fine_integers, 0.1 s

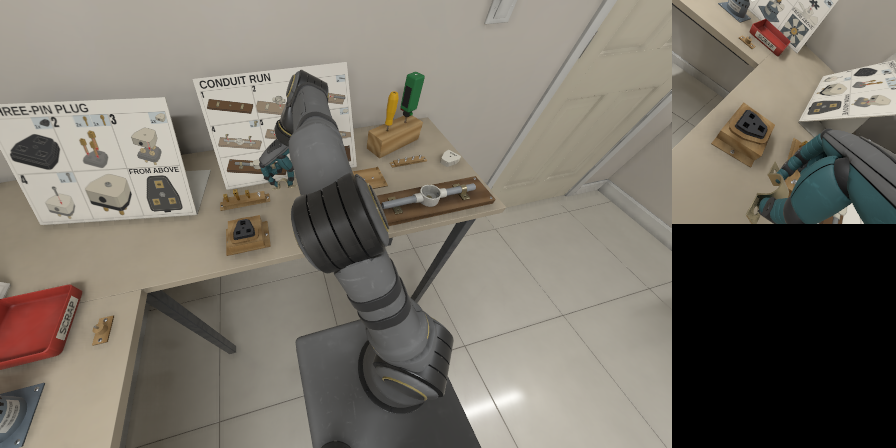R 484 140 141, -7 -14 -99, 25 96 -15, 11, tips 13 22 104, 13 54 105, 5 37 53. Base. Head -16 53. Camera 11 139 577, 58 -16 -80, -27 -96 0
48445,14041,14085,-3968,-30567,2228,1082,1280,2242,10435,1319,5419,10494,530,3749,5311,0,0,0,-2718,9234

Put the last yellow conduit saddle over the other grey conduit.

48211,10793,14081,-6762,-29946,2905,0,1382,3342,10175,1486,4388,10166,530,3756,5310,7,-24,0,-2744,9225
